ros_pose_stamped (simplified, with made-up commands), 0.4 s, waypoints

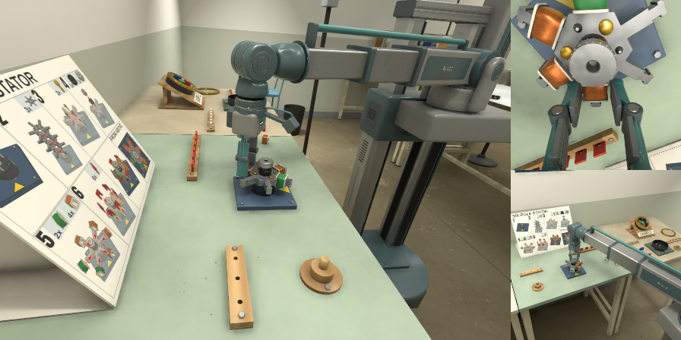R 321 -718 910, 1 0 -100, 86 -51 1, 31. Camera 885 -799 1204, -87 16 -47, 14 99 7
pose: {position: {x: 0.3210, y: -0.7182, z: 0.9098}, orientation: {x: 0.868, y: 0.496, z: 0.002, w: 0.003}}
gripper: {position: 0.0313}

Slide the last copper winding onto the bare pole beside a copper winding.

pose: {position: {x: 0.3209, y: -0.7182, z: 0.9348}, orientation: {x: 0.870, y: 0.493, z: 0.000, w: 0.000}}
